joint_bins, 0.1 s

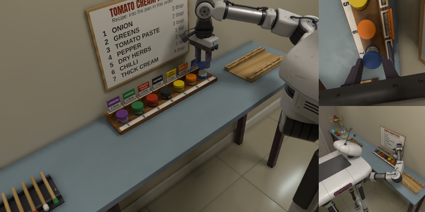R joints 63 105 -74 104 109 -101 134, 697 -68 807, 0 1 -100, 100 1 0, 41. Torso joints 364. Base. Camera 16 618 1379, 65 -43 -63, -61 -79 -8

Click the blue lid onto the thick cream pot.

128 128 128 128 128 128 128 73 128 128 128 128
